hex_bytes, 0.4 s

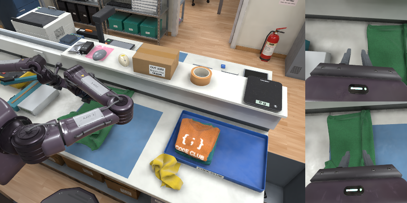R -317 820 818, 17 86 47, 94 0 -35, 39. L -512 846 965, 21 79 57, 91 5 -40, 32. Base. Camera 975, -1 72 70, 100 1 0

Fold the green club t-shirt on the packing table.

6DD6D87AD8367A17A7A448B38B194480B88579FB49800800800
